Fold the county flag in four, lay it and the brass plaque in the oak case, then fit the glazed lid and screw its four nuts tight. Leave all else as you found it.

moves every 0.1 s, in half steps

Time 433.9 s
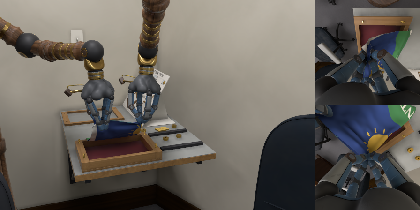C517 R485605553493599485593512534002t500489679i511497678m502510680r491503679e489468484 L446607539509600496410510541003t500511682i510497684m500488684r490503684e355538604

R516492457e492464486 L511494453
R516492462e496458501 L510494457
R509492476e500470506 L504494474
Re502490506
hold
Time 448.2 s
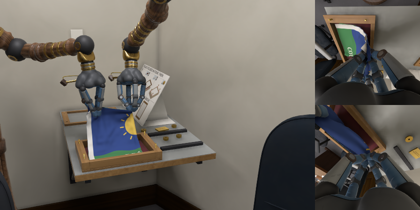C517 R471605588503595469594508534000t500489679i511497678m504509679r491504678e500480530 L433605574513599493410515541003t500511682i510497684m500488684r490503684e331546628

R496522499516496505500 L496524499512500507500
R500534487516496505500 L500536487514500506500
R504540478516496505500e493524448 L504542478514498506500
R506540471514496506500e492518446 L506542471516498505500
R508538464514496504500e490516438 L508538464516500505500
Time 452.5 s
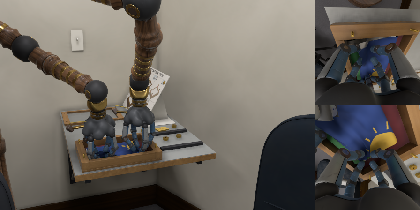C517 R481637556500600500590500545030t500474679i525500679m500523678r474500679e486492483 L444638541498597525409488540034t500526679i526500679m500473679r472500678e362539580

Rm500502501 Lt500499500m500502500
R498496499 L498496499
R498494499m500503501 L499494496
R499492498 L499494496
R498492499m500501500 L498492494
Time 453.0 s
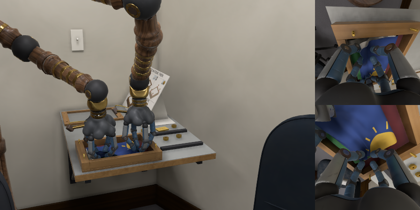C517 R482636556500600500590500545031t500475679i525500679m500526679r475500679e486492483 L444637541498597525409488540030t500525679i525500679m500475679r475500679e362539579

R497490497m500499500 L498490494
R497486497 L498486494
R499480496 L500480492
R498474494 L501474489e513484494
R500472494 L498470488e513482496
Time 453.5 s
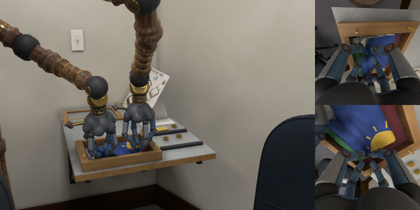C517 R482632555500600500590500545030t500475679i525500679m500525679r475500679e486488481 L445633539498597525409488540030t500525679i525500679m500475679r475500679e363537580

R501470498 L495468491e509488501
R504470507500496500500 L482468501496488499500
R507470517500490500500 L466468512491476497500
R509470524500488500500 L456470526488470495500
R509470529500486500500 L449470530488466495500
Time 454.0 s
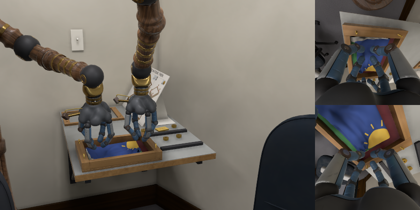C517 R484624558500600500587500550030t500475679i525500679m500525679r475500679e488481483 L439625540498598519404493527030t500525679i525500679m500475679r475500679e358540591

R511470528500486500500e519468534 L446470529486466496500
R512470526500486500500 L448472528486466496500
R513470528500486500500 L448472528486466496500e445534546
R513470528500488500500 L446472529487466498500e443532540
R512472526500488500500 L449474526489468497500
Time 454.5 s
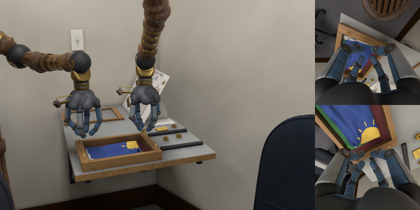C517 R488616566500600500580500560030t500476679i525500679m500525679r475500679e493473492 L425616548499600505400500496030t500525679i525500679m500475679r475500679e341552606

R508478520500488500500 L456478522491472499500
R503486511 L472486513494482500500
hold
L498500499
hold
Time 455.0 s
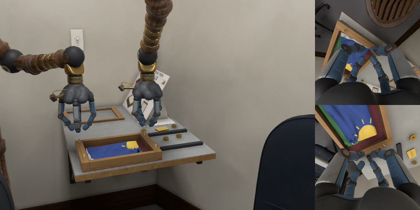C517 R489613569500600500576500565030t500476679i525500679m500525679r475500679e494470494 L420613551500600500402500482030t500525679i525500679m500475679r475500679e333556609

Lt500501500i501500500r499500500
Lt500512504i517500506m500488504r483500506
Lt500536508i559500508m500461508r440500508
Lt500557506i586500498m500433504r413500498
Lt500566498i597500477m500430497r403500477
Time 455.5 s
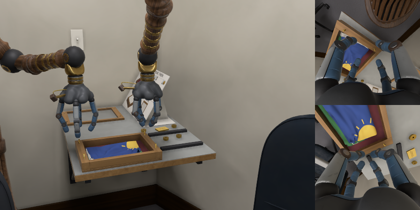C517 R489613569500600500576500565030t500476679i525500679m500525679r475500679e494470494 L420613551500600500402500482097t500558687i574500688m500441687r426500688e333556609

Lt500549493i565500475m500449492r435500475
Lt500527493i534500481r466500481
Lt500512496i516500488r484500488
Li510500492r490500492
hold
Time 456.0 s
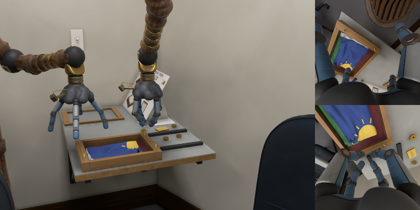C517 R489613569500600500576500565030t500476679i525500679m500525679r475500679e494470494 L420613551500600500402500482195t500608679i641500662m500391679r359500662e333556609

hold
Rt500499500m500501500
Rt500487504i517500506m500512504r483500506
Rt500460508i556500508m500540508r444500508
Rt500439505i598500493m500567504r402500492
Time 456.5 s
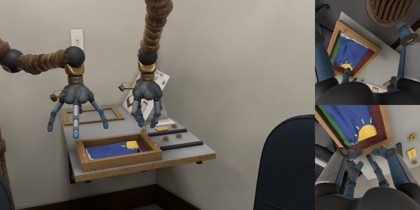C517 R489613569500600500576500565043t500468681i533500682m500530681r467500682e494470494 L420613551500600500402500482195t500610679i645500658m500391679r354500657e333556609

Rt500434497i595500479m500570497r405500479
Rm500551492
Rt500474493i529500483
Rt500487496i516500488r484500488
Rt500493498i510500492r489500491
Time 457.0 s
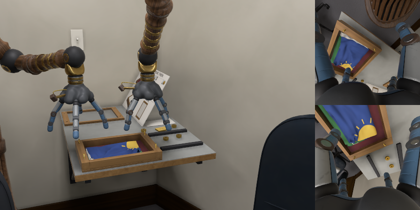C517 R489613569500600500576500565195t500391679i641500662m500609680r362500664e494470494 L420613551500600500402500482195t500610679i645500658m500391679r354500657e333556609

hold
Rt500501500i505500496
R498498501500498500500t500507500m500498499 L495498504t500497500m500502500
R497500518501484502500t500513500m500492500 L486500523t500491500m500508500
R498500536501470504500t500512500m500489500 L473502550t500488500m500511500
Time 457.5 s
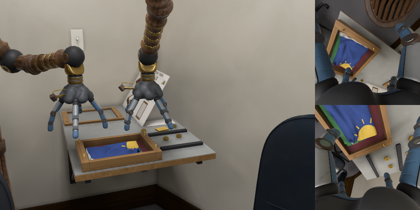C517 R489613570500600500575500566195t500393679i645500658m500608679r354500657e494470496 L419613552500600500402500482195t500608679i645500658m500392679r354500657e332557610

R499500546502466506500t500510500m500488500 L464502574t500489499m500510499
R500500548502466506500t500506500m500489500e516496554 L455502587t500492499m500510499e444510542
R498500547502464506500t500505500m500489500e514498554 L453502592t500494500m500510500e443508545
R499500544502464506500t500505500m500489500e512502547 L453502594t500495500m500512500
R499500544502466506500t500506500m500489500e510508545 L455504593t500494500m500512500e442506535
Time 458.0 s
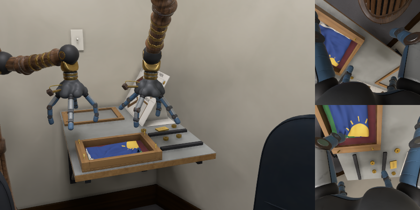C517 R490614584493600500546503589161t500408679i646500657m500588679r354500657e498469510 L408614577501600499402501482162t500592679i645500658m500411679r354500657e314561621

R499500544504466505500t500507500m500489500 L455504591t500493500m500511500e443508534
R499502544502464506500t500508500m500489500e505530530 L453504592t500492500m500512500e445506533
R501498546502464506500t500508500m500489500e502542520 L454500596t500492500m500512500e445496533
R498500547502464506500t500508500m500489500e502538527 L454504596t500492500m500512500e447494531
R499500544502466506500t500508500m500488500e503526539 L455504593t500492500m500512500e448492528
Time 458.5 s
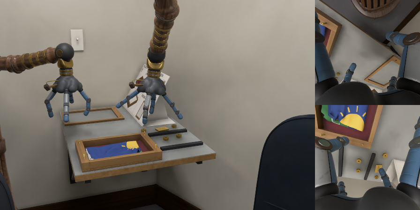C517 R490615596488599499513503599133t500420679i646500657m500572679r354500657e500476518 L396616603501600499402501482132t500581679i645500658m500429679r354500657e296562630

R499502544502466506500t500508500m500488500e503520545 L458508588502498501500t500492500m500512500e453492525
R499502546502464506500t500508500m500488500 L461510585502496501500t500492500m500512500e459492523
R499502544502464506500t500508500m500488500 L466514579501494502500t500491500m500512500
R496502543504466505500t500511500m500487500 L468516579501492502500t500489500m500512500
R493506538503468503500t500512500m500487499 L469516576501492502500t500488500m500512499
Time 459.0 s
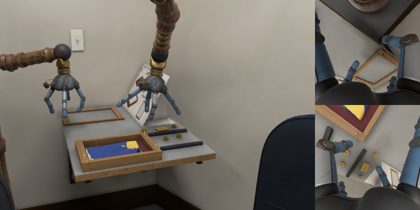C517 R490616608483598496482501598106t500431679i646500657m500556679r354500657e500481530 L388619624500600500402500479105t500569679i645500658m500444679r354500657e283561635

R490510535501470504500t500512500m500487494 L469516576502492499500t500488500m500512494
R482518529501482502500t500512500m500487489 L468518579502492499500t500488500m500512490
R478524523t500513500m500489487e497522537 L468518579500492500500t500488500m500511488e476486518
R472528517t500513496m500496493e495522533 L469518576500492500500t500488497m500512489e479484521
R471528513t500513491m500496494e495524525 L469516576502492499500t500488492m500505493
